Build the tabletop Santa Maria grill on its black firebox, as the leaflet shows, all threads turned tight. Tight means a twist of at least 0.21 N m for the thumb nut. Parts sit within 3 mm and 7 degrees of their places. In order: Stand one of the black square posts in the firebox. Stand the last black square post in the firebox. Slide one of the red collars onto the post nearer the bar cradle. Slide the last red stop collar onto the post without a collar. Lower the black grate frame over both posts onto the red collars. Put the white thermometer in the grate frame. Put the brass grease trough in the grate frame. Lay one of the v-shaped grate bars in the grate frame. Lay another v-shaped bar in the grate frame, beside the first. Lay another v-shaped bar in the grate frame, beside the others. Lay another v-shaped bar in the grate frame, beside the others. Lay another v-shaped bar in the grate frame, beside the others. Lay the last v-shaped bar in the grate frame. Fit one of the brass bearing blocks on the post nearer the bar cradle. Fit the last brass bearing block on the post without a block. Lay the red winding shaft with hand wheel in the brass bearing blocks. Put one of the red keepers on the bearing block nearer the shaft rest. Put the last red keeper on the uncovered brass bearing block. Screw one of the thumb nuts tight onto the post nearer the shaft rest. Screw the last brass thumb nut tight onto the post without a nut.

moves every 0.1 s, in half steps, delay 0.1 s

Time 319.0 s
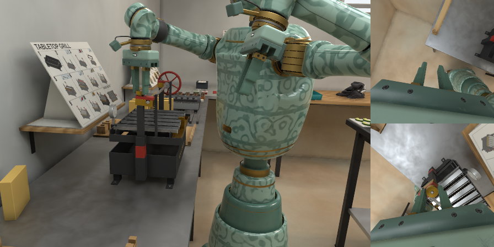C515 R465540485500600501432500574029e470490556 L528524406466593485490513599028e612505411

R502498502498606500500
R502498502498608498500
R500498500498608498500
R500498500498608498500e496522498
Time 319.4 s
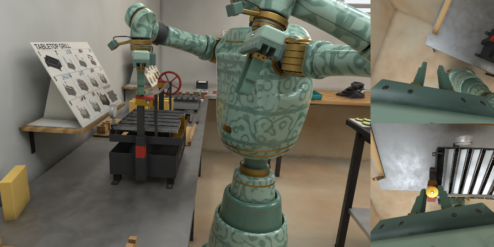C515 R465540485500600500504500600029e469493556 L528524406466593485490513599028e612505411

R502498500500606500500
R502498502500606500500
R502500502500606500500
R502500502498608500500
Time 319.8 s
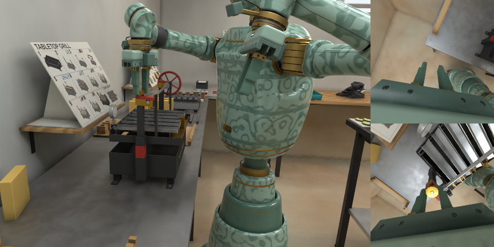C515 R465540485500600500573500568029e469496556 L528524406466593485490513599028e612505411

R502500502498608498500
R502500502500606498500
R502500502500608498500
R502500502500608498500e500524496
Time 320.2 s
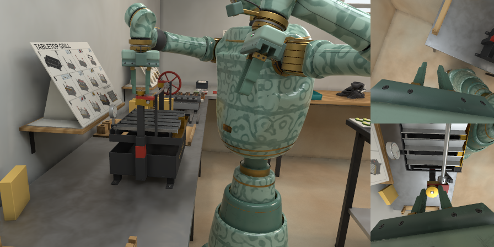C515 R465540485500600500600500496029e469500555 L528524406466593485490513599028e612505411

R502500502500600498510
R502500500500564498509
hold
hold
